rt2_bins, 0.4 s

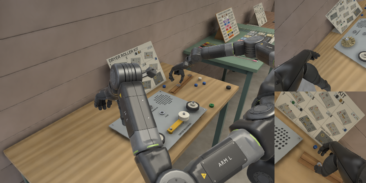R 617 -342 70, 0 0 -100, 100 9 0, 41, tips 15 19 124, 24 75 125, 6 75 125, -10 40 66, -21 39 59. L 439 379 305, 0 0 -100, -97 25 0, 96, tips 15 12 123, 21 -106 124, 4 -106 125, -13 -107 122, -28 -104 102. Base. Camera -23 797 774, 56 -65 -52, -76 -65 -1

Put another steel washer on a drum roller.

0 130 105 118 128 128 126 147 128 128 128 128 128 128 128 128 128 128 128 128 128 128 128 128 128 128 128 128 128 0 128 128 128 128 128 128 128 128 128 128 128 128 128 128 128 128 128 128
